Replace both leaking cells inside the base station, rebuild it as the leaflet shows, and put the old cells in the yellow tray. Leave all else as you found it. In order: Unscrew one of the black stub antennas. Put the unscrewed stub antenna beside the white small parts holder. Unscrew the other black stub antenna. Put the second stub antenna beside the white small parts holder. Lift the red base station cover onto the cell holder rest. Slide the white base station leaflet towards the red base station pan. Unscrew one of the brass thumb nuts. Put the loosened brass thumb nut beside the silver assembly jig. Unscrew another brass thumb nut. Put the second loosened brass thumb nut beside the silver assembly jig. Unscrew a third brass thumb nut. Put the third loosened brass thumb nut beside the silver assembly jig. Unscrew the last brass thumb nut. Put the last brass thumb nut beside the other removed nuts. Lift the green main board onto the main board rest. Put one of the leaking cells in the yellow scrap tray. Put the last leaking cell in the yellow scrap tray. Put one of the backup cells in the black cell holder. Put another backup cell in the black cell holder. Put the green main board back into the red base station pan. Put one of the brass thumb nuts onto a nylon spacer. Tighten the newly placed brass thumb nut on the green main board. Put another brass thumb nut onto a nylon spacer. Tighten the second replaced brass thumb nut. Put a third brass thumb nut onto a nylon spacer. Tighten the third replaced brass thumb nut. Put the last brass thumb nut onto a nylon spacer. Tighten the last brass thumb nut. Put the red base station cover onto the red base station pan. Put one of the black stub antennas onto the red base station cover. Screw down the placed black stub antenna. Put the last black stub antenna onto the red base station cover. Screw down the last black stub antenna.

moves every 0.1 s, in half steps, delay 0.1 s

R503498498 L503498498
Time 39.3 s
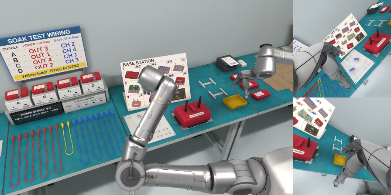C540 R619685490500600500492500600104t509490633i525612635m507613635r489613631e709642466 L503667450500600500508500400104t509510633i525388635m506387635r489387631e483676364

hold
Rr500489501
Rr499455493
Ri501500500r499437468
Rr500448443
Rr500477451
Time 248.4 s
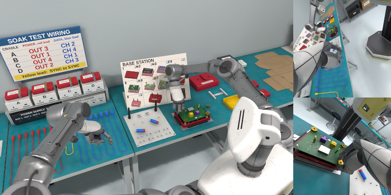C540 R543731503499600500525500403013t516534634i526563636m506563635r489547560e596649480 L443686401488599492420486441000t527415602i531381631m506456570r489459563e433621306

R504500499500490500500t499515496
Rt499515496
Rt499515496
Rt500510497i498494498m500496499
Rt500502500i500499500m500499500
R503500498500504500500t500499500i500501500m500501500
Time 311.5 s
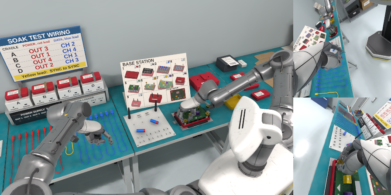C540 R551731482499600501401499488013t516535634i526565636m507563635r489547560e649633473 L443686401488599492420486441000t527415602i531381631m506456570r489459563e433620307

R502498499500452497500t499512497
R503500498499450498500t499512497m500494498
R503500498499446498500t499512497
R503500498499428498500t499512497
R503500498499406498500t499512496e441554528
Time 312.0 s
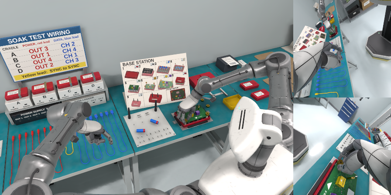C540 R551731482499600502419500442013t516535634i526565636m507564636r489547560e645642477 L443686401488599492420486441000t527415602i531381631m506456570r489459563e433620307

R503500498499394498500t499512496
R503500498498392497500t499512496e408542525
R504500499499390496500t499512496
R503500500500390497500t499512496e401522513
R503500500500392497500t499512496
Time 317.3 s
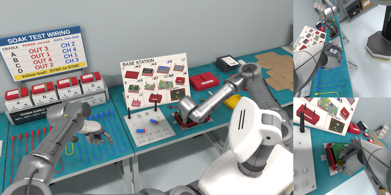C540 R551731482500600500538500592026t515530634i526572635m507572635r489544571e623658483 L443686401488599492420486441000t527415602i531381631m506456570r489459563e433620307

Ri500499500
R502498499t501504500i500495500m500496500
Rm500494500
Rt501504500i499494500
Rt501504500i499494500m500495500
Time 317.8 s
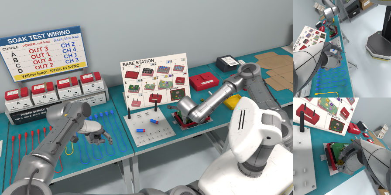C540 R551731482501600500538500592017t516533634i526567636m507566636r489544571e623658483 L443686401488599492420486441000t527415602i531381631m506456570r489459563e433620307

R502498499500498500500t500499500i500499500m500494500
Rt500502499i500498499m500498499
Rt501508498i499495498m500497498r500500499
R500500497500498500500t501512497i499493498m500496497r500500497
R500498497500490500500t501510497i499494498
R502498499500478500500t501510498m500495498r500500497e514492499
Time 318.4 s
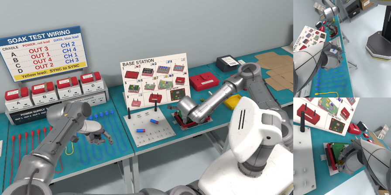C540 R551731482501600500537500593015t516534634i526565636m507565635r489544570e623658483 L443686401488599492420486441000t527415602i531381631m506456570r489459563e433620307

R502498499501458502500t501509498r500500497
R502498499500440503500t501509498r500500497
R504500499498418501500t501510497r500501497e584488488
R504498499498400501500t501511496i498493498m499494497r500501497
R504498499500390500500t501513496m499493497r500501497e610478473
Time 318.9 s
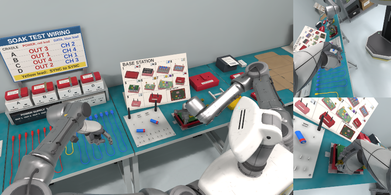C540 R551731482501600500485500599014t516535634i526565635m507565635r489544564e639655480 L443686401488599492420486441000t527415602i531381631m506456570r489459563e433620307

R504500499500386503500t501513496i498492498r500501497
R504498499500386503500t501513496
R504498499498388501500t501513496r500501498e555456473
R504500499497402502500t501513496r500501499
R503500500498418504500t501513496
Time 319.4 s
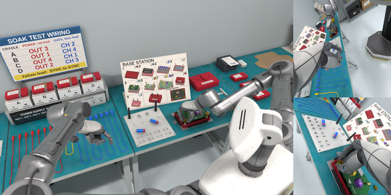C540 R551731482502600501409501540013t516535634i525565636m506564635r489546560e656645473 L443686401488599492420486441000t527415602i531381631m506456570r489459563e433620307

R502500499497428502500t500513496e459420499
R502498499498440501500t500513496
R502498503500456500500t500513496i499492497
R502498503502466499500t500513496e448454502
R503498500502468499500t500512496
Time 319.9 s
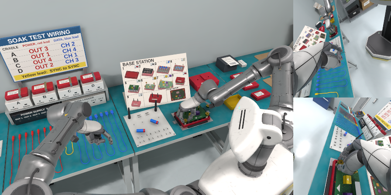C540 R551731482499600500401500487013t516535634i526565636m506564635r489546560e644627473 L443686401488599492420486441000t527415602i531381631m506456570r489459563e433620307

R502498496500466500500t500512496
R502498496499466498500t500513497
R503498498499466498500t499509498i499495498m501496498
R502498499500446497500t499508498e483548518
R502500499500414500500t499509497
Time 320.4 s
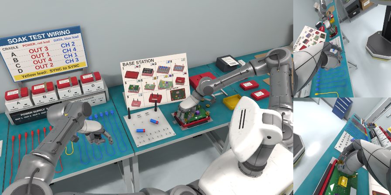C540 R551731482500600501409500458014t516535634i526565635m507565635r489546560e645637476 L443686401488599492420486441000t527415602i531381631m506456570r489459563e433620307

R500498497498394501500t499509497i498493498m500494498e435560530
R502498499497388500500t500511497
R500498497500386497500t500513497i498492498m499493498e402534523
R500498497500388497500t500513496
R502498499502388499500t500514496e397518511
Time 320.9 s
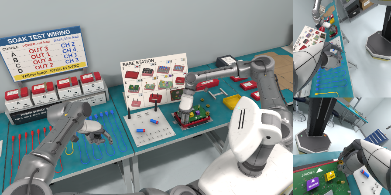C540 R551731482498600500482500402014t516534634i525564635m506564635r489546560e626649482 L443686401488599492420486441000t527415602i531381631m506456570r489459563e433620307

R502500499502388499500t500514496
R500500500503386498500t500514496e406500499
R500500500502388496500t500514496
R502498499503402498500t500514496e436498496
R502500499503424498500t499514496
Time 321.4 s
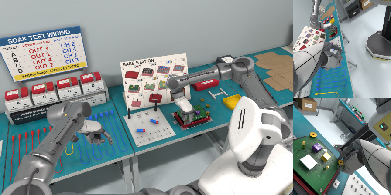C540 R551731482499600498572499431013t516534634i525564636m506563635r489546560e608649482 L443686401488599492420486441000t527415602i531381631m506456570r489459563e433620307

R502500499503454498500t499514496
R502498499502480499500t499514496
Rt499514496m501495498
R502500499503500500500t499514496
Rt499513496i499494498m500496498
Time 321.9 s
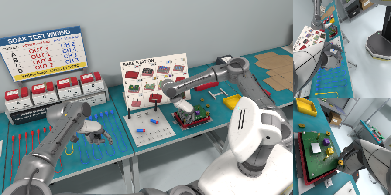C540 R551731482500600498589499454013t516534634i525564636m507563635r489546560e606649482 L443686401488599492420486441000t527415602i531381631m506456570r489459563e433620307

Rt500506499i500497499m499498499
Rt500499500i499500500m499500500
R502498499502506499500i499501500
R502498499502516499500t500499500m500501500
R501500502501546502500i500501500e508500501
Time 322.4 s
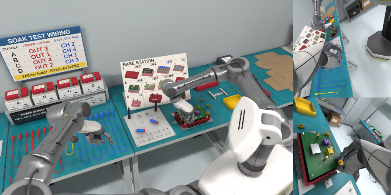C540 R551731481501600499586499450017t516532634i525566636m506564636r489546560e606649482 L443686401488599492420486441000t527415602i531381631m506456570r489459563e433620307

R503500500501582502500t500499500i500501500m500502500
R503498500501604502500t499495500i500505500m500506500r500499502e544500504
R503498500500610500500t499496500i500506499m501506500r500499505
R504498502498612501500i500504500r500497507e571496500
R506500501500612503500t500501500i500501500r500498507
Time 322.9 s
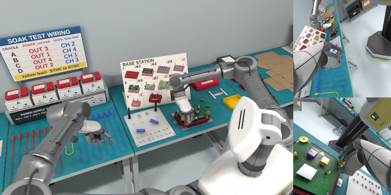C540 R551731482500600500527500404027t515528634i525572635m506571636r489545564e614649482 L443686401488599492420486441000t527415602i531381631m506456570r489459563e433620307

R504498499500612503500r500499506e587480491
R504498499500612503500
R503498500500612503500e585468479
R503498500500612503500
R503498500500598503500e554452476
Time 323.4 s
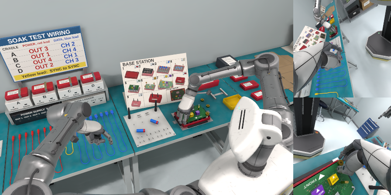C540 R551731482501600501426501432026t515529634i525572636m507571636r489544571e640640478 L443686401488599492420486441000t527415602i531381631m506456570r489459563e433620307

R503498498500576503500
R503498498501562502500
R503498500504556502500
R501498502504548502500e462424481
R500498490500536503500e488470491
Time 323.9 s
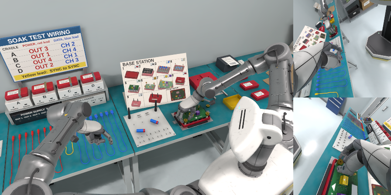C540 R551731483501600501401501484026t515530634i525572636m507571636r489544571e640624472 L443686401488599492420486441000t527415602i531381631m506456570r489459563e433620307

R502498486497528502500
R505500494500528503500
R507500502501530502500
R503498500501528502500
R500498497501528502500
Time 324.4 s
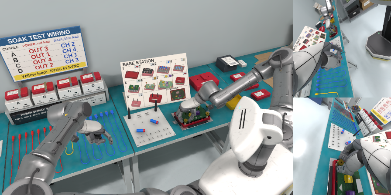C540 R551731482501600500400501509026t515530634i525572636m507571636r489544571e652636473 L443686401488599492420486441000t527415602i531381631m506456570r489459563e433620307

R500500497501536502500
R502500499501564502500
R502500499501594502500e500560513
R502498499501610502500
R499498498501612502500
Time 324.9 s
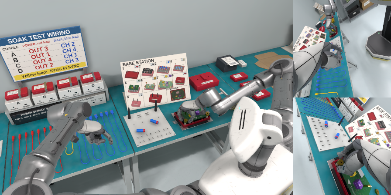C540 R551731482500600500427501568026t515530634i525572636m507571636r489544571e653649475 L443686401488599492420486441000t527415602i531381631m506456570r489459563e433621307

R498498497502610499500e406528535
R499500496502610499500
R500498497502610496500e374506527
R500500497501604494500e382496521
R500496497501580494500
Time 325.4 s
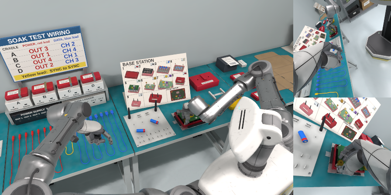C540 R551731482499600499516501599026t515530634i525572636m507571636r489544571e629653482 L443686401488599492420486441000t527415602i531381631m506456570r489459563e433620307

R502498496502550496500
R502498496502524496500
hold
hold
hold
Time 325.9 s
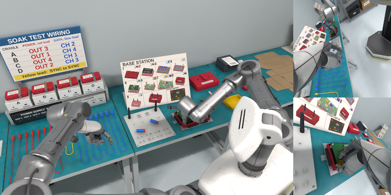C540 R551731482501600500538499592026t515530634i525572636m507571636r489544571e621654483 L443686401488599492420486441000t527415602i531381631m506456570r489459563e433620307

R503500500t500503500i500497500m500497500
Rt501505500i500494500m500494500
R503500500498498501500t501505500i500494500
Rt501505500i500494500m500494500
Rt500500499i500494500m500499500
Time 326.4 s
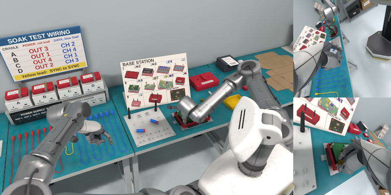C540 R551731482500600500538500593017t516533635i525566636m507567636r489544571e622654483 L443686401488599492420486441000t527415602i531381631m506456570r489459563e433620307

Rt500500499i500493499m500500499
Rt501507498i500497498m500496498
R503500498500496500500t501513497i499497498m500493497r500500498
R503498498500486500500t502514497i499497498r500500497
R503498498500474500500t501513497i499495499r500500497e519492498
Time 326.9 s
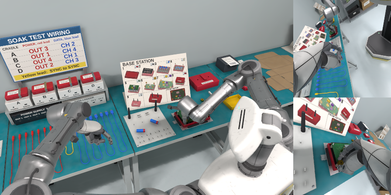C540 R551731482501600500534500594015t516534634i526564635m507566635r489544569e623654483 L443686401488599492420486441000t527415602i531381631m506456570r489459563e433620307

R502498499500456500500t501513497i499494498m499493498r500500497
R503498500500436500500t501513497r500500497
R503498500500414500500t501515496i498493498m499492497r500500497e584488488
R504498499500396503500t502516495m500491496r500501497
R504498499500388503500t502516495r500501497
